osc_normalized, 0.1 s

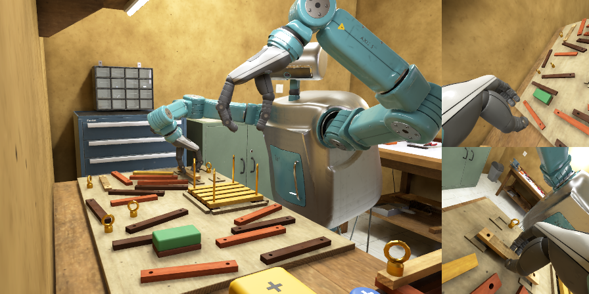R 483 -159 45, 0 0 -100, -99 -11 0, 18, tips 15 31 124, 21 63 125, 4 64 125. L 532 425 277, 0 0 -100, -97 24 0, 36, tips 15 -21 124, 21 -72 125, 4 -72 125. Base. Camera 788 960 338, -35 -92 -18, -93 36 1

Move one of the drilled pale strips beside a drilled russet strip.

[-0.001, -0.002, -0.007, 0.000, 0.000, -0.005, 0.94, 0.000, 0.000, 0.000, 0.000, 0.000, 0.000, 0.000, 0.000, 0.000, 0.000, 0.000, 0.000, 0.000, 0.000, 0.000, 0.26, 0.000, 0.000, 0.000, 0.000, 0.000, 0.000, 0.000, 0.000, 0.000, 0.000, 0.000, 0.000]
